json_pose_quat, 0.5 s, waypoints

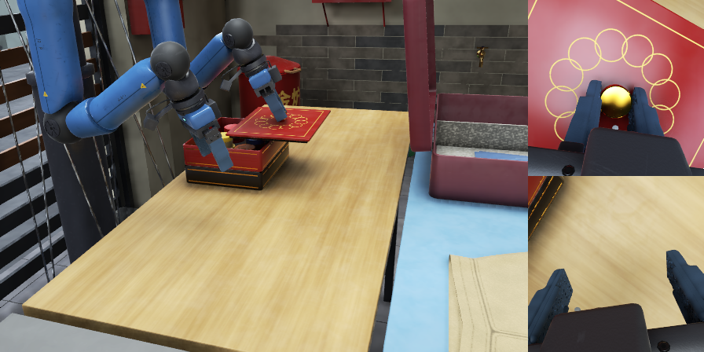R 394 -174 145, 23 26 -94, 73 -68 -1, 94. L 451 110 162, 42 14 -90, 30 -95 0, 29. Base. Camera 835 -1091 526, -31 86 -39, 94 33 -4
{"right": {"position": [0.394, -0.174, 0.145], "rotation": [0.073, -0.903, -0.393, -0.159], "gripper": 0.094}, "left": {"position": [0.451, 0.110, 0.162], "rotation": [0.036, -0.963, -0.148, -0.224], "gripper": 0.029}, "base": [0.000, 0.000, 0.000]}

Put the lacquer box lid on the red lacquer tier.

{"left": {"position": [0.340, 0.102, 0.158], "rotation": [0.034, -0.963, -0.152, -0.222], "gripper": 0.018}}
